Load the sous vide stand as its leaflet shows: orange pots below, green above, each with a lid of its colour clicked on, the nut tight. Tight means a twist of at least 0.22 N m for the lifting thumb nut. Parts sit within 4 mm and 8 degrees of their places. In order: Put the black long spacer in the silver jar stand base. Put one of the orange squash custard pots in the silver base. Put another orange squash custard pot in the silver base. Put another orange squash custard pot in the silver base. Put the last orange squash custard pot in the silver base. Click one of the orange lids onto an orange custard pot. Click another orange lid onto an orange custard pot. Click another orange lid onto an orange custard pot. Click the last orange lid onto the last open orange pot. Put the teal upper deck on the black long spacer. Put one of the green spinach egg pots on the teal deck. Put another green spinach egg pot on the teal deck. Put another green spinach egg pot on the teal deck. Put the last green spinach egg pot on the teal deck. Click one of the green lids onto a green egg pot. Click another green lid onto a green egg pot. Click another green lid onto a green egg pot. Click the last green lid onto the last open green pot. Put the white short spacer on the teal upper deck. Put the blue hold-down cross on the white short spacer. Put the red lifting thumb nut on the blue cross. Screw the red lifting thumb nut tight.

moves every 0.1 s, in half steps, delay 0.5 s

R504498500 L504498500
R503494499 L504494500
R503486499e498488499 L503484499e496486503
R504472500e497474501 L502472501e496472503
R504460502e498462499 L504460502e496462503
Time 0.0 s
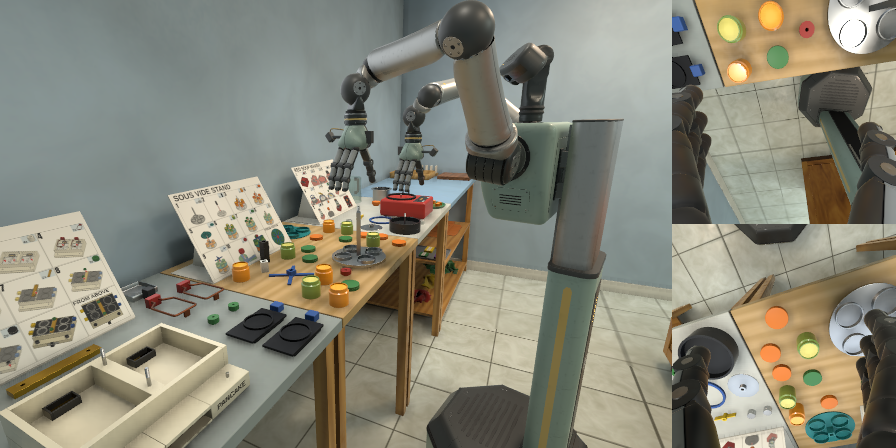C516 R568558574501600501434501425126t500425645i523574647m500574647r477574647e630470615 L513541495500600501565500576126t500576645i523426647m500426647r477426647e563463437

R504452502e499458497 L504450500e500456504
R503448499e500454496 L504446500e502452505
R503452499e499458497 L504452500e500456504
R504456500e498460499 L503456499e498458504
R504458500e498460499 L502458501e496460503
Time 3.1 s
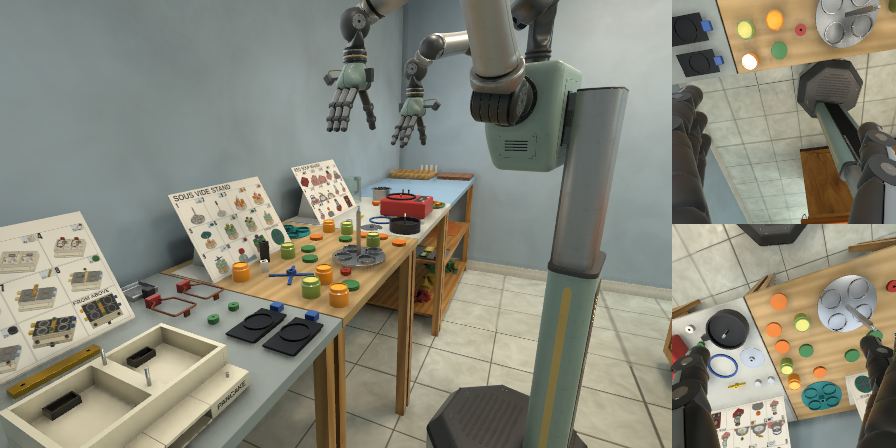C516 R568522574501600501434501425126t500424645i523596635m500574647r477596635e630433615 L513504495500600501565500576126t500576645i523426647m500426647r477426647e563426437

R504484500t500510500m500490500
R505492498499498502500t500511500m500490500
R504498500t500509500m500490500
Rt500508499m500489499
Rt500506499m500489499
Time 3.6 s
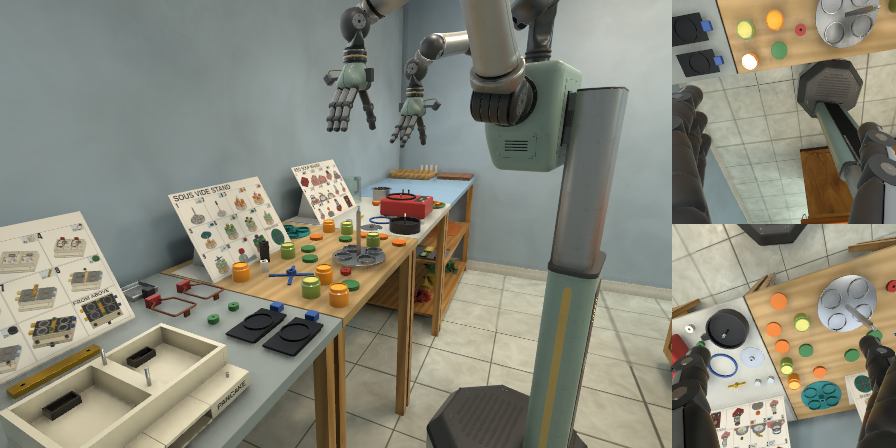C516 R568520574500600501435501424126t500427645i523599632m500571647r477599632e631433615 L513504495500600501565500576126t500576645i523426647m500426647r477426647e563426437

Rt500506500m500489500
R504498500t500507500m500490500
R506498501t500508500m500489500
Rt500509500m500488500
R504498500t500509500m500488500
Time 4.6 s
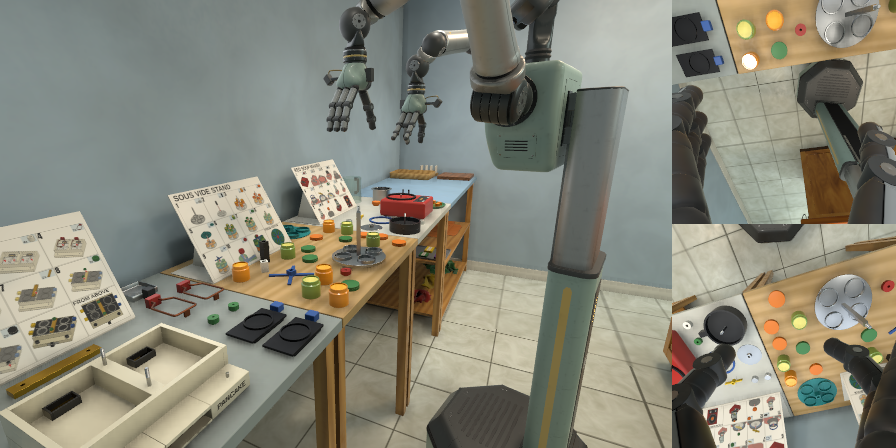C516 R569519574499600500436499423071t500450645i523598633m500539646r477598633e632432615 L513504495500600501565500576126t500576645i523426647m500426647r477426647e563426437

Rt500511500 B509509521
Rt500503499i500504496m500494499r500504496 B514515533
Rt500511497i500502498m500481494r500502498 B519521543
Rt500502499i500504496m500501500r500504496 B523525552
Rt500503500m500501501 B525529560
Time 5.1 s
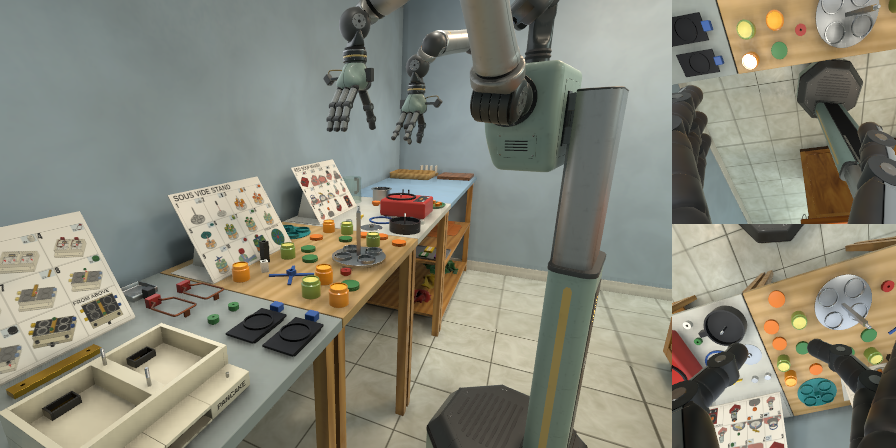C516 R568519574499600500436499423049t500461645i523598633m500528647r477598633e630432615 L513504495500600500565500576126t500576645i523426647m500426647r477426647e563426436

Rt500501501m500510503 B527532568
B530534573
B531536577
B531537577
B531537576
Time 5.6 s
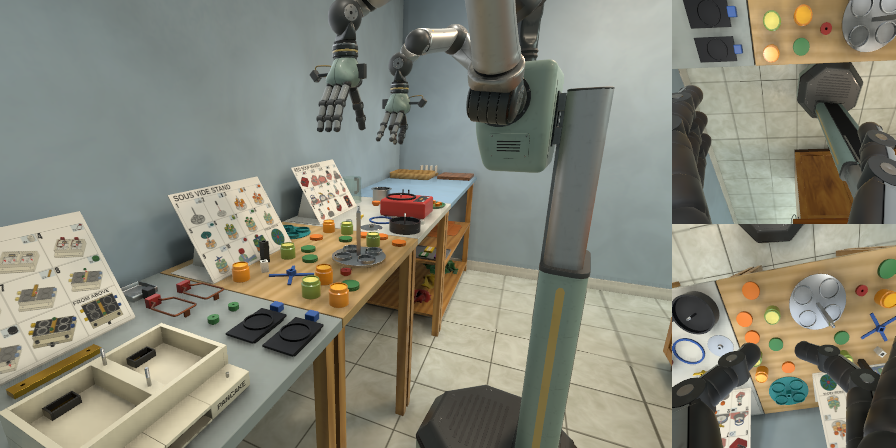C516 R545519558499600500449499414029t500471644i523597634m500518644r477597634e596433607 L503504471500600500552500585126t500576645i523426647m500426647r477426647e562426419

B530535573
B529533570
B526530564
B522525555
B519522547
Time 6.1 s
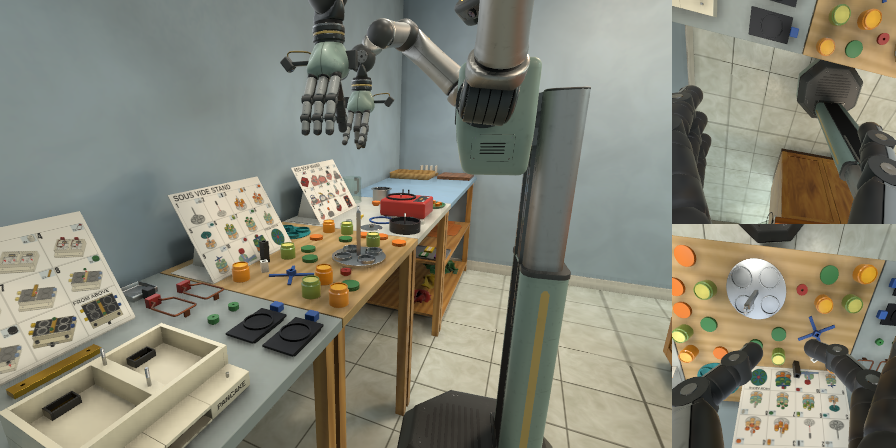C516 R513519521499600500475499403035t500472645i523597634m500525647r477597634e548432582 L497504425499600500526500597126t500576645i523426647m500426647r477426647e568427392

B515516536
B511511525
R502498505500500500500 B506506513
hold
hold
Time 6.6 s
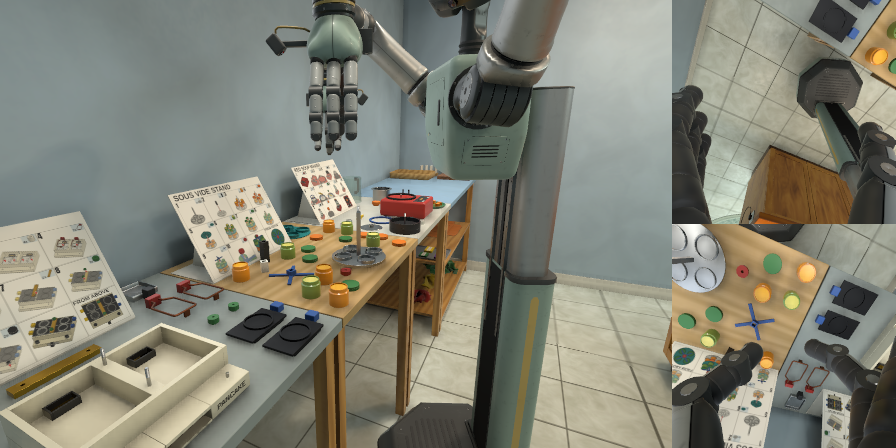C516 R494519482499600500499500400035t500472645i523597634m500525647r477597634e515432553 L501504386499600501502499600126t500576645i523426647m500426647r477426647e579427372

hold
hold
hold
hold
hold
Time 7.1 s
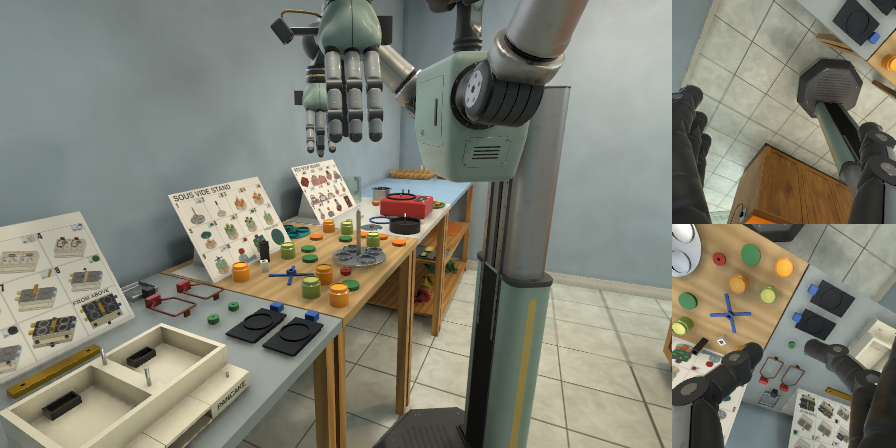C516 R491519472499600500506500400035t500472645i523597634m500525647r477597634e509432545 L504504376499600500496500600126t500576645i523426647m500426647r477426647e581426368

hold
hold
R493512519501496503500
R478528534499490506500
R462548553497484510500
